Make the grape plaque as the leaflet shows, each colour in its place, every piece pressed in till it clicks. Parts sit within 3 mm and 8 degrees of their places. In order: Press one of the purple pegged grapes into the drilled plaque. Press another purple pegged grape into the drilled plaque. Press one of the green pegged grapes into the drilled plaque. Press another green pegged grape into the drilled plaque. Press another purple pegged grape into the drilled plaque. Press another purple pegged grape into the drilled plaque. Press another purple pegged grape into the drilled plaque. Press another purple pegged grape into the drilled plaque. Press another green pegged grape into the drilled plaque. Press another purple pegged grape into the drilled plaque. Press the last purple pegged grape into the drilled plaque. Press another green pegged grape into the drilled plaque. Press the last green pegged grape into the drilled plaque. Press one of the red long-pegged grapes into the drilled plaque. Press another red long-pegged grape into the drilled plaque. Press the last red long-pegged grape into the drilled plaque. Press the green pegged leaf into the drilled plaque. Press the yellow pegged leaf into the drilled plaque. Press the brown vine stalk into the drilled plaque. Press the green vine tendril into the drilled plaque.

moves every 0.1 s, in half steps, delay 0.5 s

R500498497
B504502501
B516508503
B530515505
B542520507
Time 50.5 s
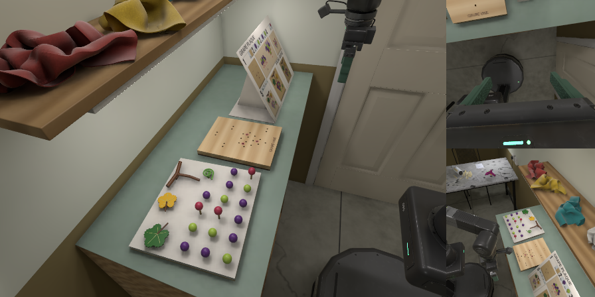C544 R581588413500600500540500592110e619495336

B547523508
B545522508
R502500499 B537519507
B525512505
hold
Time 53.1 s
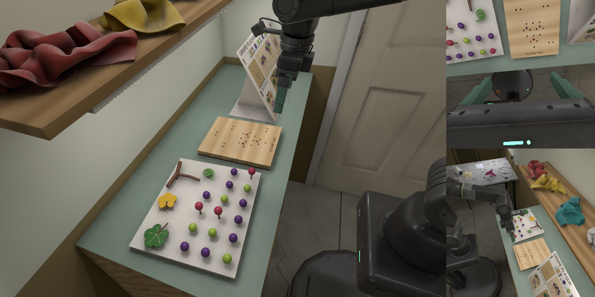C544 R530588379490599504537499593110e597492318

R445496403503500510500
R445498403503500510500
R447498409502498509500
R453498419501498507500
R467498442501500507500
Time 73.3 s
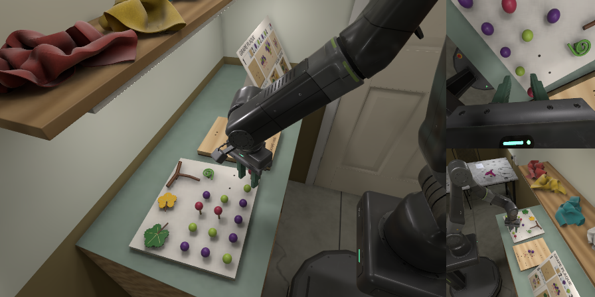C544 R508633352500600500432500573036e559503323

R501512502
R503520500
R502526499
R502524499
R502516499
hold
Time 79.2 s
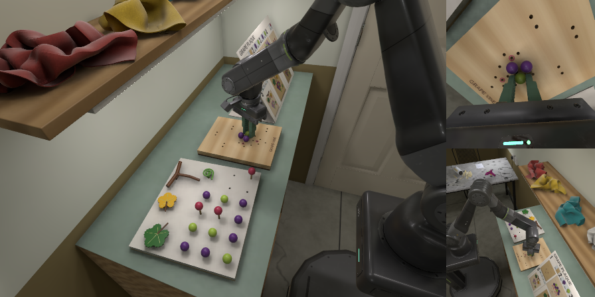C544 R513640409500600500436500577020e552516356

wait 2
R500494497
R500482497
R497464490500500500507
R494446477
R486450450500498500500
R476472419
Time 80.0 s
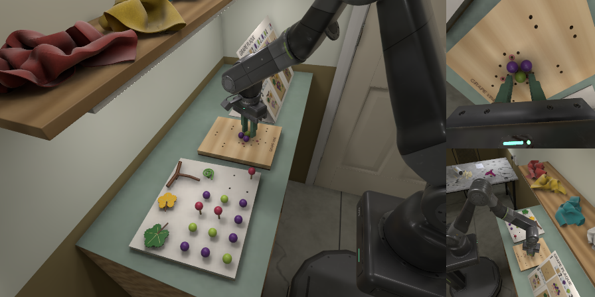C544 R513639409500600500436500577030e552516356

R468492400500498500500
R467498395500498500500
R467498395500496500500
R467498395
R467500395498498501500
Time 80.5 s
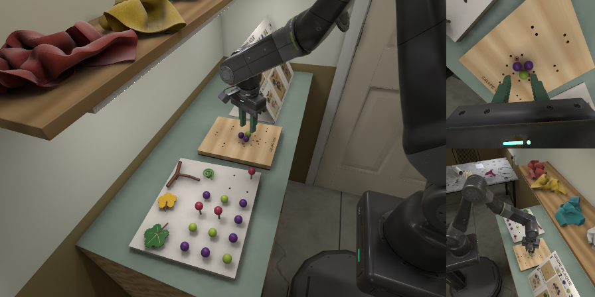C544 R510629402500600500436500577037e556510347

R467500398498498501500
R467498398
R466498397500498500500
R471504403500496500500
R475512415
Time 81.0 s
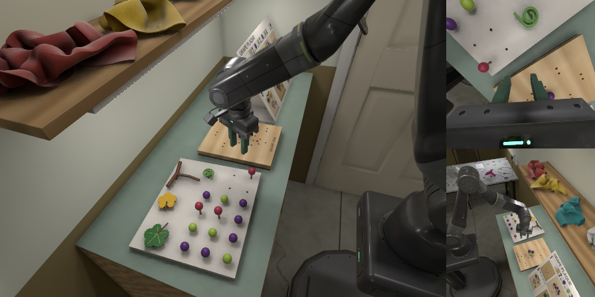C544 R502629377500600501434500575037e555506335

R482518440
R492522471
R498520491
hold
hold
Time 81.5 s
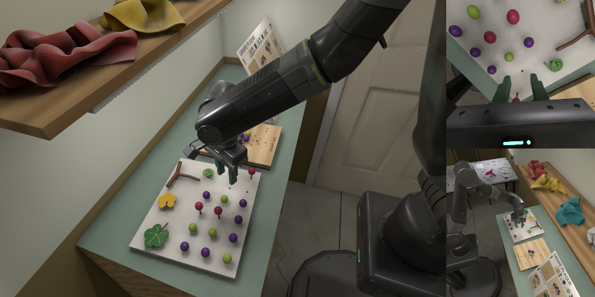C544 R493629350500600501432499574037e553505322

hold
hold
R503506500
R503512500
R503520500498500501500
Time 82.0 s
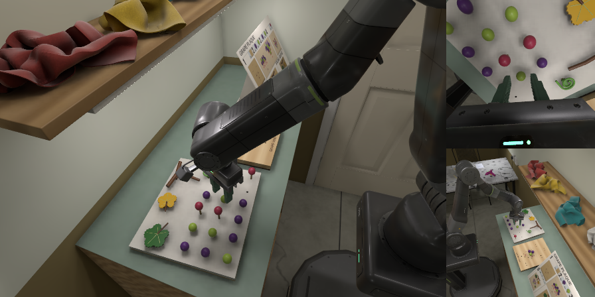C544 R490634342500600501432500573037e549507319

R501524502
R503524500
R503518500
hold
hold
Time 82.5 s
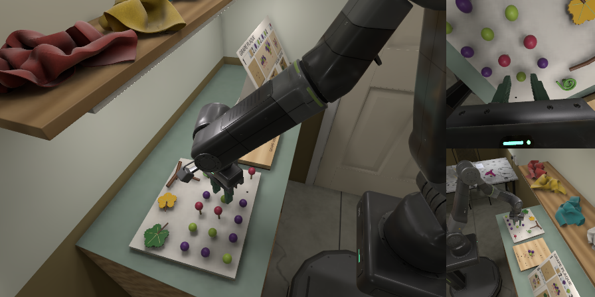C544 R490635342500600501432500573037e548508319

R502498499500500500464
hold
hold
hold
hold
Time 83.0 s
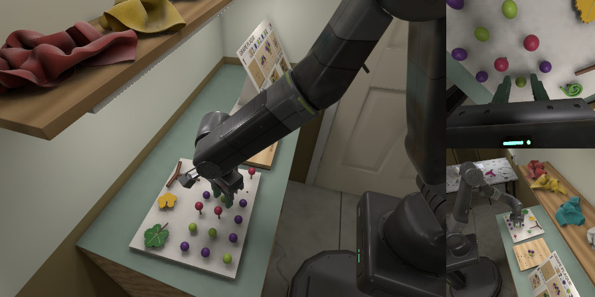C544 R490640342500600500432500573037e545510319

hold
R503498500
R503488500
R503472500
R503446500
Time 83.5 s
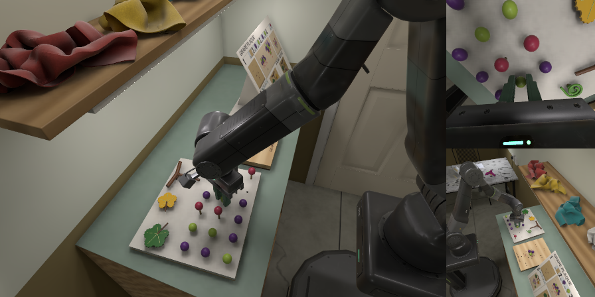C544 R490640342500600500432500573020e545510319

R502428506
R508428532
R515442560
R519468585500502500500
R522488598
R524500604502504499500
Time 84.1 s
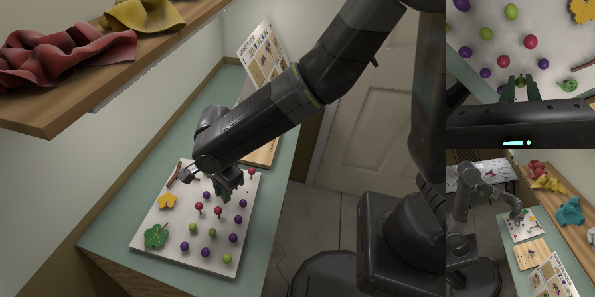C544 R491632342500600500432500573020e552506319

R524500604
R524500604500502500500
R524498604500504500500
R524498601
R525500598503502500500
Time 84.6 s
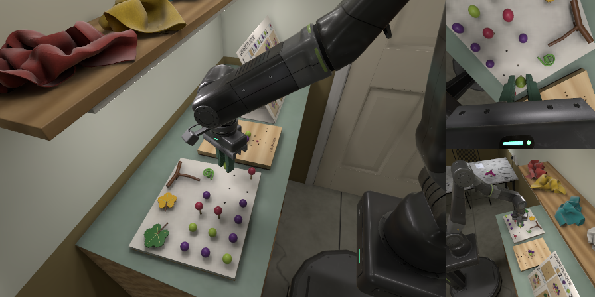C544 R494623359500600499433500574020e557504325

R521512583503502500500
R514524563
R508528535
R504524512
R503514500
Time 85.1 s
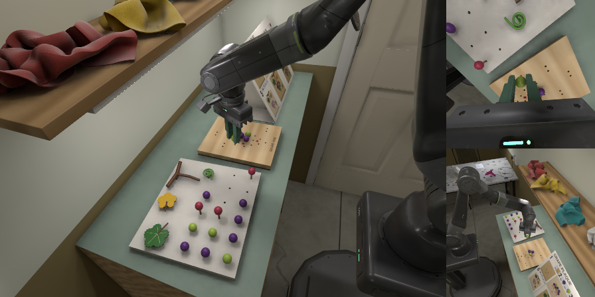C544 R500623387500600499435501576020e555507339

hold
hold
hold
R500508497
R500520497
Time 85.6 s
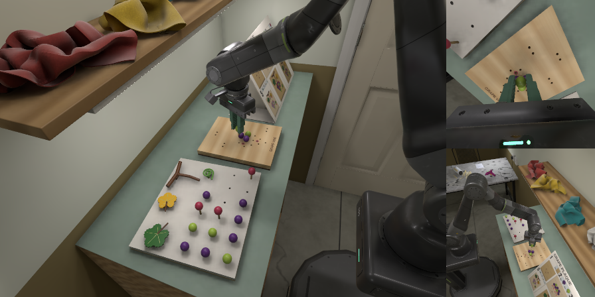C544 R503628401500600500436500577020e553512348

R500528497
R502528499
R502524499
R503520497
R502522499
R502526499
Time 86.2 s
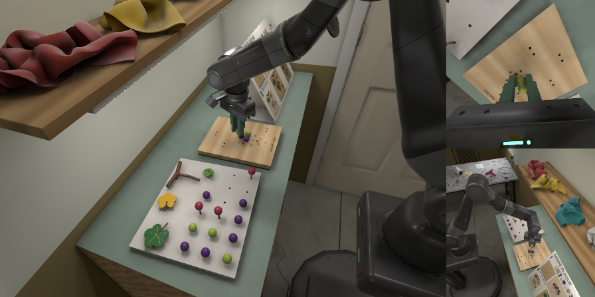C544 R503631401500600500436500577020e551513348

R502524499
R502518499
R502518499
hold
hold
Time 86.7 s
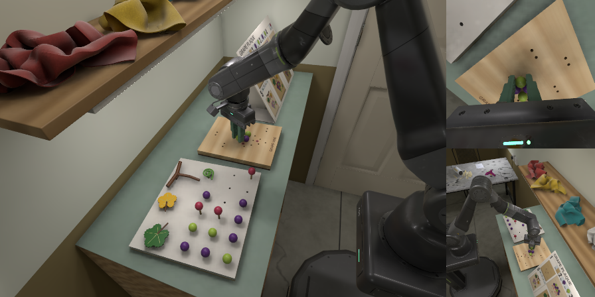C544 R503638401500600500436500577020e548516351

R502506499
R502496499
R502494499
hold
hold
R502494499500500500510
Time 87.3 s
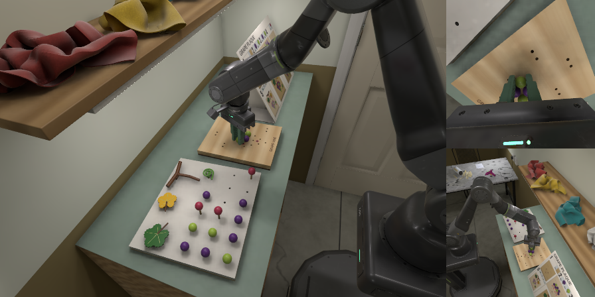C544 R503640401500600501436499577020e547517351

hold
hold
hold
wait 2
R502492499
R502478499
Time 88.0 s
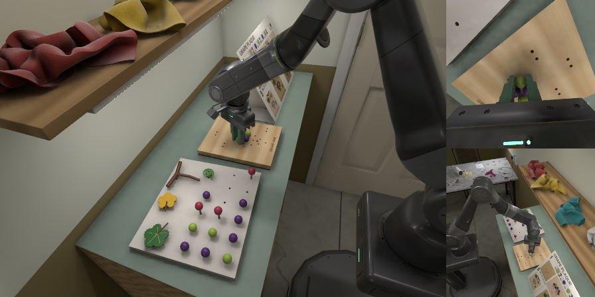C544 R503640401500600500436500577021e548516351

R501464494500504500507
R497450487500508500500
R491454479500518500500
R489472473500530500500
R487490467500536500500
R485496466500538500500
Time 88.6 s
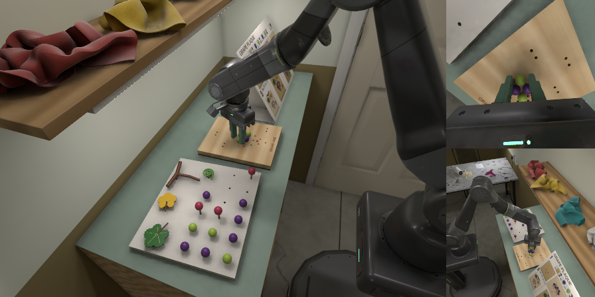C544 R503636401500600500436500577030e550514350

R486498463500538500500
R486500463498538501500
R486500463498540501500
R484498464500540500500
R484498464500538500500
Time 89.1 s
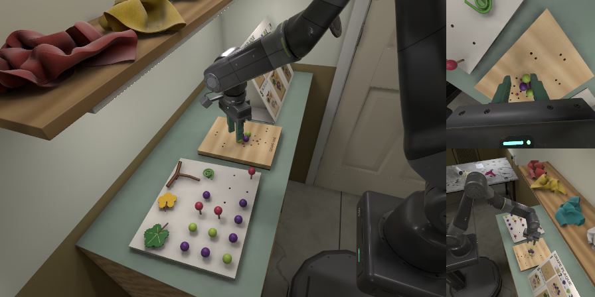C544 R500629395500600500456500590037e551511344

R486498463500538500500
R486498463500538500500
R484500461500538500500
R486500463498540501500
R484498464498540501500
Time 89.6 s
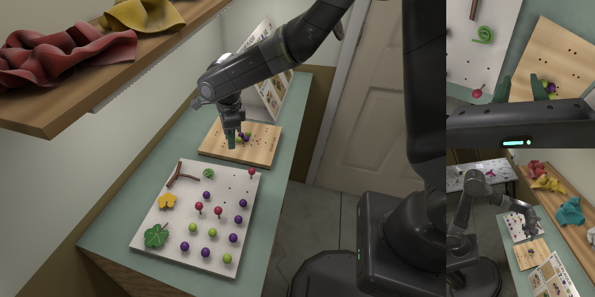C544 R496629386500600500487500599037e550511340

R485498466500538500500
R484498464500538500500
R486500463500538500500
R486498463500538500500
R486498463498538501500
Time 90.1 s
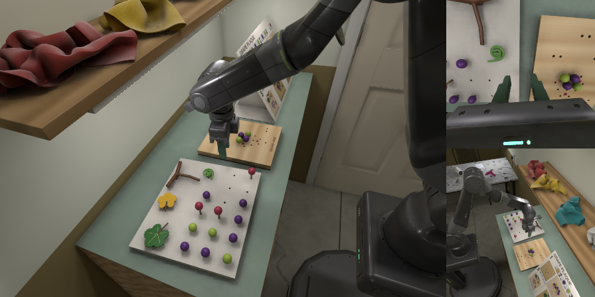C544 R492629376500600500523500597037e549510335

R484498464498540501500
R485498466500540500500
R485498466500538500500
R486500463500538500500
R486500463500538500500
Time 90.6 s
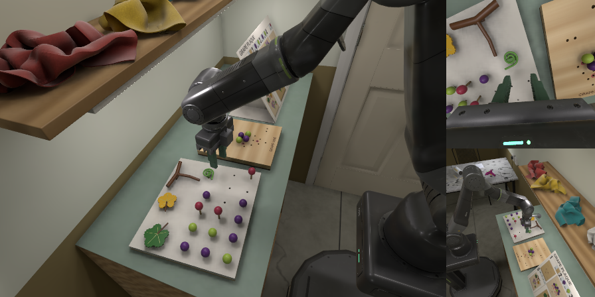C544 R487629366500600500559500581037e547510330

R484500464500538500500
R485500466498540501500
R488502469498536501500
R490508475500532500500
R493516482500522500500
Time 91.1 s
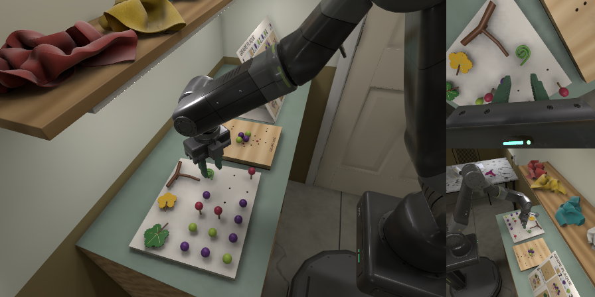C544 R483629357500600500582500557037e546510326

R496524488500510500500
R499520493
R500510497
hold
hold
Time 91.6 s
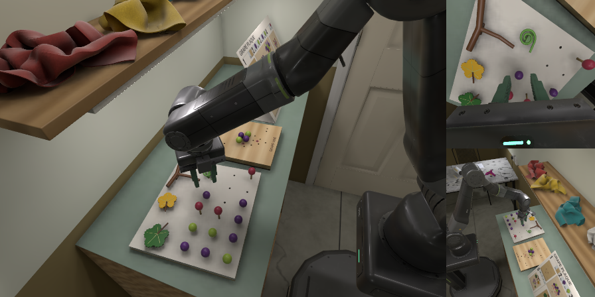C544 R479630349500600500596500527037e544511322

hold
R503506500
R506512501
R506520501
R504524502
R504522502
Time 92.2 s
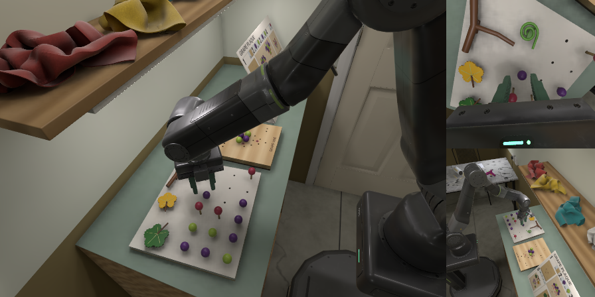C544 R478634347500600500597500523037e541513322

R503516500
R503508500
hold
hold
R502498499500500503464
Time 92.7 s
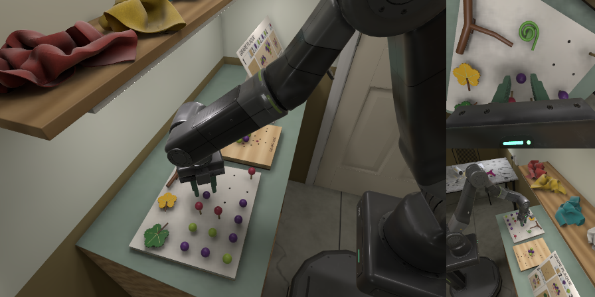C544 R478639348500600500597500523037e539515322

hold
R502498499500500500500
hold
hold
hold
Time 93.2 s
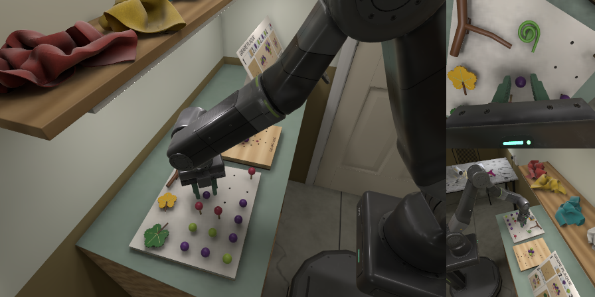C544 R479640348500600500597500523037e538515322

R501498502
R501488502
R503472500
R503446500
R504426505
R515428532500502500500
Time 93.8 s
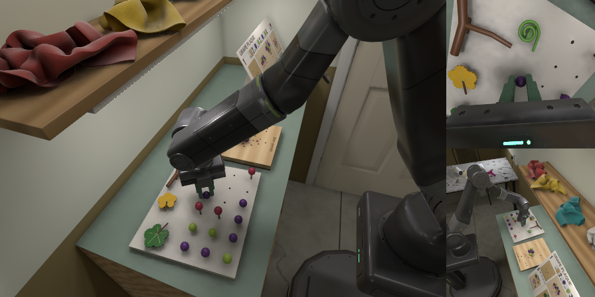C544 R478640347500600500597500523020e538515322

R530444560
R538468582500502500500
R543488591500502500500
R545498597
R546498599502502499500
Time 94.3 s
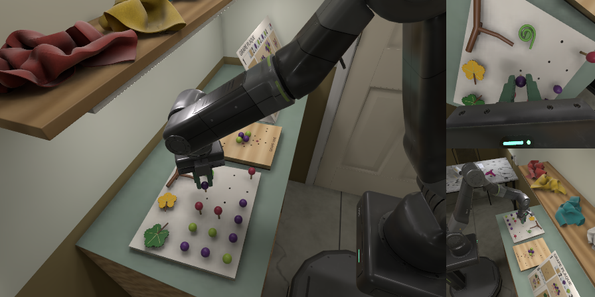C544 R479628348500600500597500523020e544511322

R545498597
R545500597502502499500
R546500596500504500500
R546500596
R545498597
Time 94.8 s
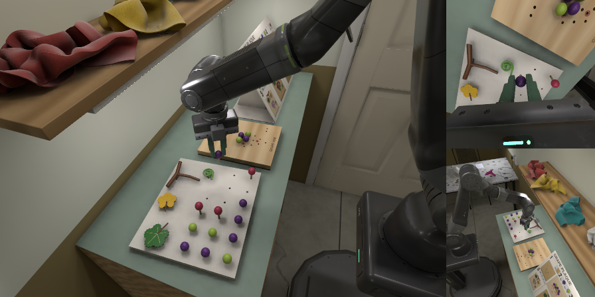C544 R489623372500600499598501521020e551508331

R542500594503502500500
R537512578
R529524559
R516528533
R507524512
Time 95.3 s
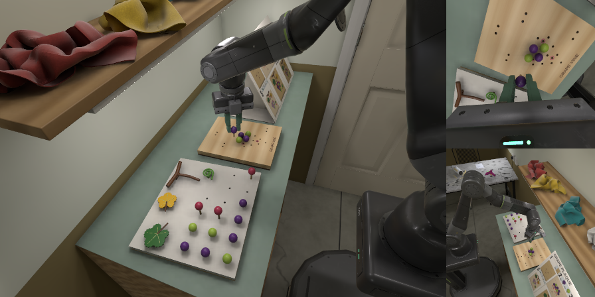C544 R501623398500600499598500519020e554510344

R503514500
hold
hold
hold
hold
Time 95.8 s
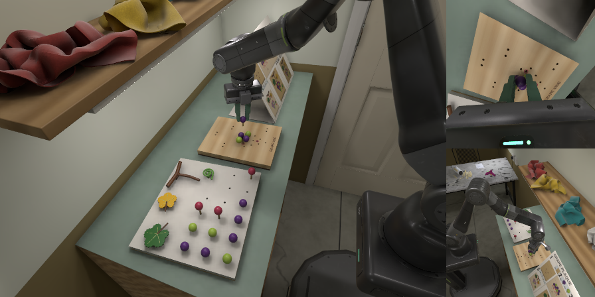C544 R508628414500600500598500518020e554514355

hold
R500498497
hold
R500498497
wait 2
R500508497
R502520496
R502528496
R502528499
R502526499
R503522497
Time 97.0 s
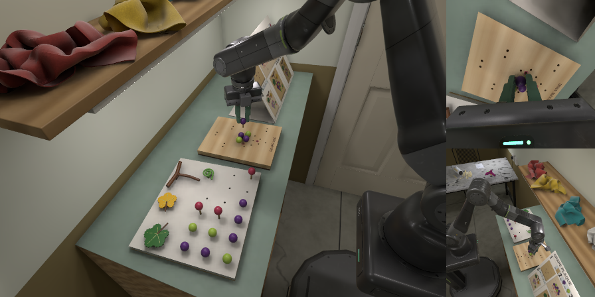C544 R508629414500600500598500518020e553515355

R500522497
R500524497
R500524497
R502520499
R500520497
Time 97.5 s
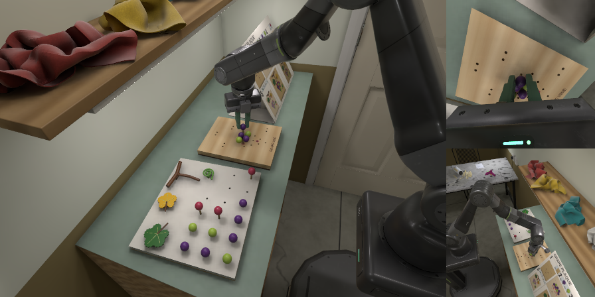C544 R508636414500600500598500518020e551517357

hold
R500520497499502498500
hold
hold
R500508497
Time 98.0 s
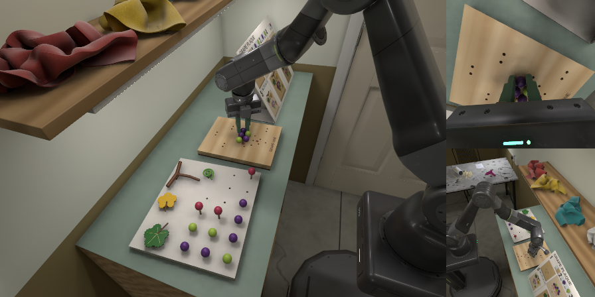C544 R508640414499600500598501518020e549519359

R500496497
R500494497
hold
hold
R500492497500500500510
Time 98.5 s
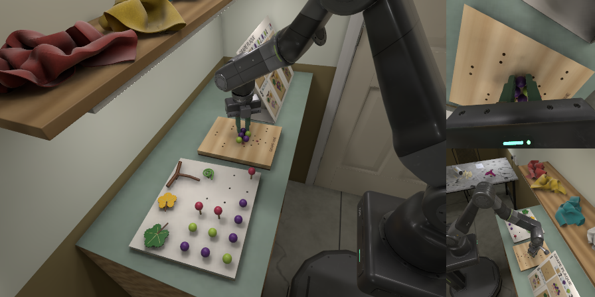C544 R508640414500600500598500518020e549520359

hold
hold
R502494499
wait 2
R500492497
R500480497
R502462486500500500507
